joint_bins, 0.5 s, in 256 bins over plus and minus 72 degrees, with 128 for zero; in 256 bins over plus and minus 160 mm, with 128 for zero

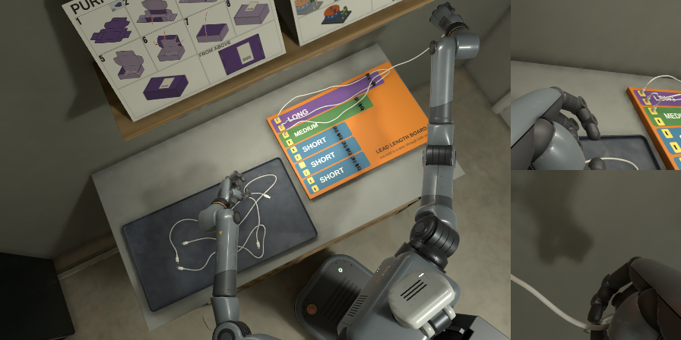R joints 23 61 43 58 25 -49 -75, 429 -929 304, 2 -90 -44, 100 2 0, 0, tips 15 34 107, 24 50 109, 6 45 64, -14 43 56. L joints 65 40 -66 81 103 -39 37, 633 -63 118, -41 -65 -64, -90 39 18, 9, tips 17 -28 107, 26 -64 109, 6 -44 75, -13 -40 66. Torso joints 648. Base. Camera 325 154 1508, 22 -19 -96, -78 -62 -5

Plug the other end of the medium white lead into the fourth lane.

114 112 138 151 153 101 117 1 128 128 128 128 128 128 128 128 128 128 128 128 128 128 128 127 128 128 128 26 128 128 128 128 128 128 128 128 128 128 128 128 128 128 128 128
